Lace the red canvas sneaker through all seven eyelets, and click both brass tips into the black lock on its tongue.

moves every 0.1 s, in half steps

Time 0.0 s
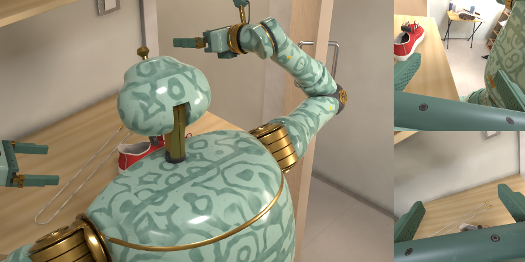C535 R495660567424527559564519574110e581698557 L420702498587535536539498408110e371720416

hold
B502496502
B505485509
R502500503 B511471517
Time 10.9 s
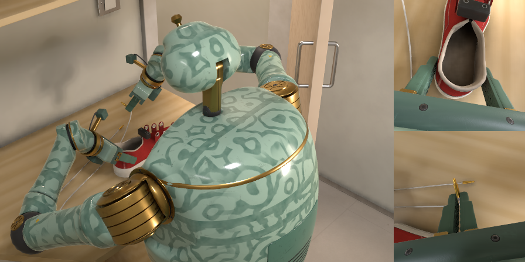C535 R446743618445582515522498597005e549701615 L449755575553567552570500429064e408732476

R507486493522430504500
R510490493522430499500
R510492493522430496500
R510496493523430494500
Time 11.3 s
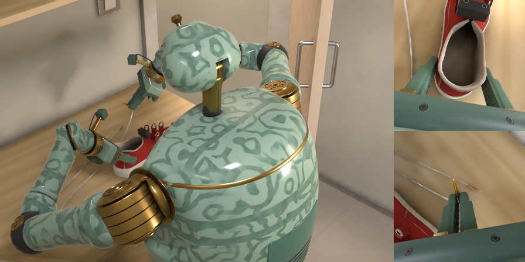C535 R448741617441581498472482594005e553699615 L449755575553567552570500429064e408732476

R511498492523430491500
R514500492523430488500
R514500492523430488500
R513502493523430488500
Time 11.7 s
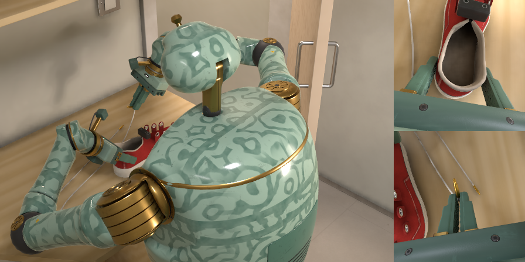C535 R450741616450586486434473570005e549696616 L449755575553567552570500429064e408732476

R514502495525430487500
R516504495524432485500
R518504497524432485500
R516504498524430485500
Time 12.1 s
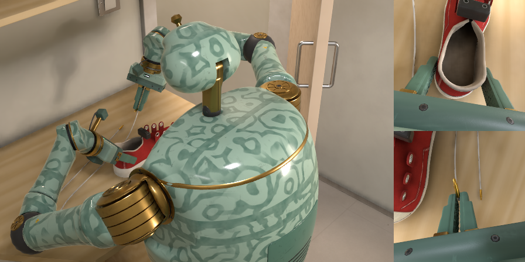C535 R453742615467592480407472525005e542692616 L449755575553567552570500429064e408732476

R516504498525432487500
R516504498527432486500
R516504498525432484500
R516504498522436486500
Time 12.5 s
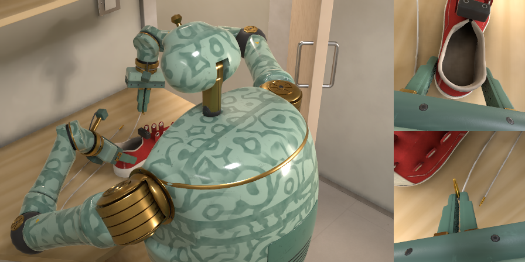C535 R457743615488598487407484466005e536686615 L449755575553567552570500429064e408732476

R516506498521444488500
R515506497517452490500
R515506494514462492500
R521510485508474494500
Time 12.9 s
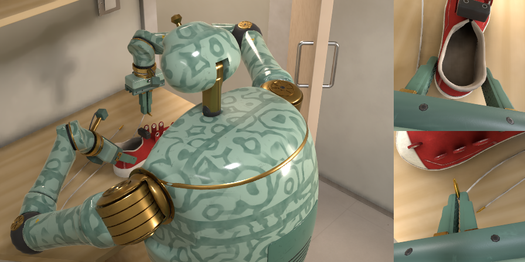C535 R460745615498600497424497435005e533683615 L449755575553567552570500429064e408732476

R525514480505486496500
R517510483
R507504493502498499500
hold
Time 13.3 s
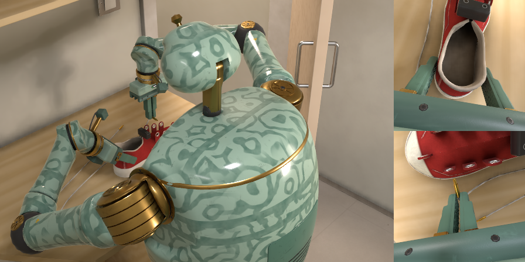C535 R463747612500600500429500430005e535683615 L449755575553567552570500429064e408732476

R500498500500500500500
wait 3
R502498499
hold
hold
